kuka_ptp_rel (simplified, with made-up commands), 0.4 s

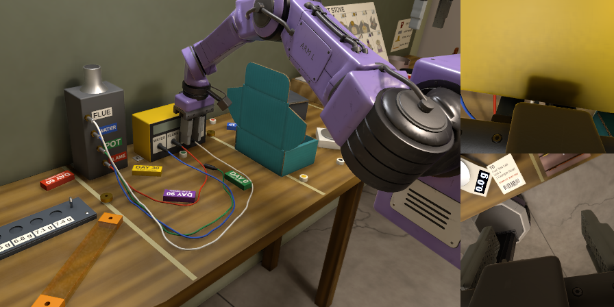R joints 144 55 51 76 67 132 146, 511 -418 344, 0 0 -100, 0 -100 0, 94. L joints 116 -7 -5 59 23 -60 31, 660 221 48, 10 3 -99, 27 -96 0, 26. Torso joints 740. Base. Camera -190 642 510, 74 -48 -47, -51 -86 7

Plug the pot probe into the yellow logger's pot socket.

L: PTP_REL {A1 10.65, A2 -1.75, A3 1.11, A4 17.49, A5 0.00, A6 7.48, A7 -1.25}
L: GRIP(19.9)
